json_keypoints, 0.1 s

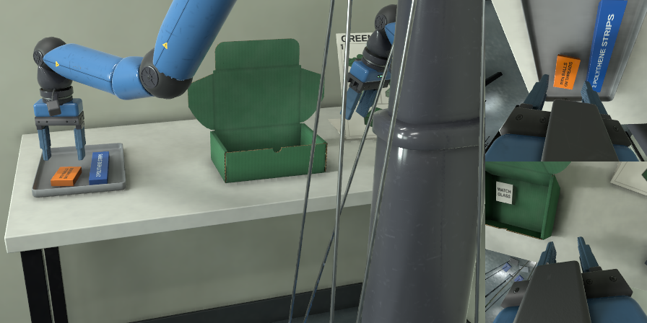R 369 -111 142, 28 19 -94, 39 -92 -7, 45. L 474 547 68, 0 0 -100, -25 -97 0, 66. Base. Camera -843 494 537, 90 -25 -36, -27 -96 0
{"right": {"points": [335.1, -134.6, 254.4, 356.2, -81.7, 143.9, 381.2, -141.0, 139.1]}, "left": {"points": [473.4, 547.2, 187.7, 462.7, 505.8, 67.6, 484.3, 588.9, 67.7]}, "base": [0.0, 0.0, 0.000]}

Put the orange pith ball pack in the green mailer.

{"right": {"points": [336.1, -135.0, 253.9, 357.1, -82.0, 143.5, 382.0, -141.3, 138.6]}, "left": {"points": [474.9, 546.7, 187.3, 463.9, 505.3, 67.3, 485.4, 588.3, 67.3]}, "base": [0.0, -0.1, 0.000]}
